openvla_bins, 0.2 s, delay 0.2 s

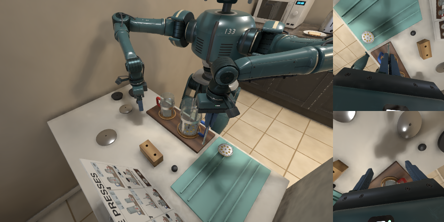R -139 -44 797, 1 73 68, -23 -66 71, 90. L 154 45 548, 0 73 69, -100 2 -2, 5. Base. Camera 1424, 0 -73 -68

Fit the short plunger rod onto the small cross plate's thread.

128 128 128 128 128 128 208 152 129 133 129 76 78 1 128 128 128
